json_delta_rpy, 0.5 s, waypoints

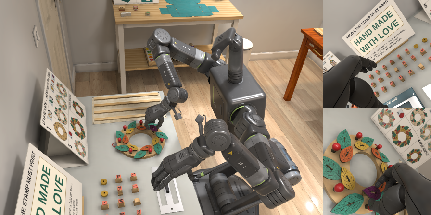R 405 -28 875, -1 -19 -98, 100 3 -1, 15, tips 15 26 124, 15 69 125, 7 43 70, -10 41 61, -21 40 55. L 424 480 1109, 2 0 -100, -100 0 -2, 96, tips 15 12 123, 21 -106 124, 4 -106 125, -13 -107 122, -28 -104 102. Base. Camera 597 1098 1898, -16 -77 -62, -98 17 3

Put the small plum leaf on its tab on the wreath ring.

{"right": {"position": {"x": -0.2, "y": 0.4, "z": -8.3}, "rotation": {"roll": -0.7, "pitch": -0.1, "yaw": 2.5}, "grip": 0.00, "thumb": {"thumb_x": 0.0, "thumb_y": 3.4, "thumb_z": -0.6}, "index": {"index_x": 0.3, "index_y": -3.5, "index_z": -0.6}, "middle": {"middle_x": -0.1, "middle_y": 0.0, "middle_z": -0.1}, "ring": {"ring_x": -0.1, "ring_y": 0.0, "ring_z": -0.2}, "little": {"little_x": 0.4, "little_y": 0.0, "little_z": -0.1}}, "left": {"position": {"x": 0.2, "y": 0.0, "z": -0.1}}, "base": {"forward": 0.0, "left": -0.2, "turn_left": 0.0}}
